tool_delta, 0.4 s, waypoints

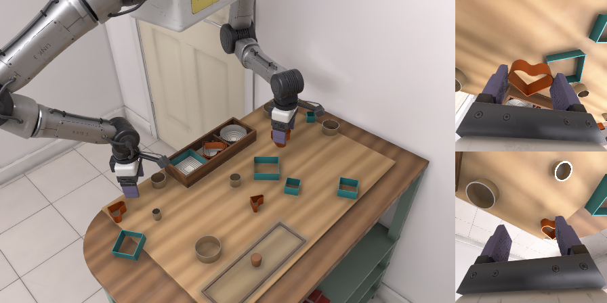R -289 831 817, 0 100 0, 0 0 -100, 71. L 147 814 1007, 0 100 -1, -43 0 -90, 69. Base. Camera 928, -2 66 75, 100 3 0

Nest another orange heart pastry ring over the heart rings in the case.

R455541507500501519500 L397548502500500521497
